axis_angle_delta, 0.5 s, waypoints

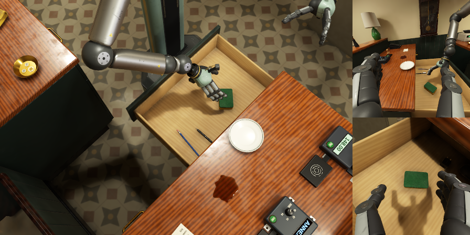R 422 -179 124, 49 45 -75, 77 -63 13, 113, tips 0 -66 145, 23 64 147, 0 64 147, -23 64 146. L 571 80 423, 8 -99 -8, -98 -7 -20, 126, tips 0 76 145, 23 -74 147, 0 -74 147, -23 -74 147. Camera 747 -708 1420, -25 21 -94, 71 71 -3

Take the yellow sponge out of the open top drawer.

right position: 4.7 0.2 -4.2; rotation: 0.44 0.65 -0.62 9.0; gripper: 11.6; thumb: 0.0 -0.2 -0.1; index: 0.0 0.1 0.0; middle: 0.0 0.1 0.0; ring: 0.0 0.1 0.0
left position: 0.0 0.0 0.0; rotation: -0.54 -0.73 -0.42 0.1
